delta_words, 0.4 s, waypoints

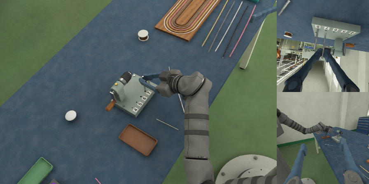R 388 687 677, -81 7 -58, -58 -9 81, 124. L -76 801 576, -72 47 51, -58 0 -82, 5. Camera 918, -10 83 54, 99 12 0

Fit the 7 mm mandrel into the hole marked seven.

R right 0 L left 1 down 5 away 1 tipaway 0 close 5
